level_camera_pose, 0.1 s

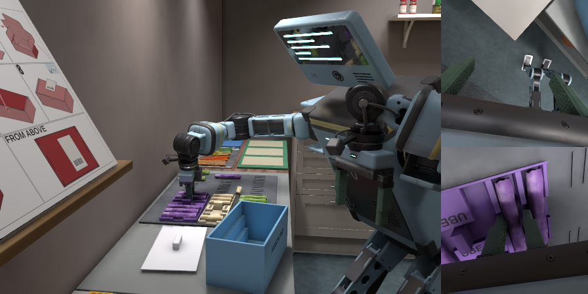R -108 489 1468, 3 96 27, 13 -27 95, 25. L 271 289 791, -1 100 0, -36 0 93, 110. Base. Camera 519, 0 21 98, 100 0 0
R473622617503596527513473595025 L568572448499600500464500593110 B500500500

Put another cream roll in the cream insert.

hold
